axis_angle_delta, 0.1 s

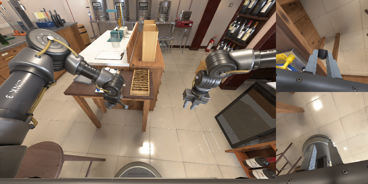R 451 -300 945, 0 0 -100, -26 -97 0, 30. L 529 168 870, 41 19 -89, -71 68 -18, 21. Base. Head 0 46. Camera 131 0 1402, 70 0 -72, 0 -100 0

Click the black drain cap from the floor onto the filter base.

right position: 0.0 0.0 0.0
left position: 1.0 1.6 0.9; rotation: 0.47 -0.42 -0.77 11.6; gripper: 0.0
base: 0.0 0.0 0.0
head: -0.1 0.0
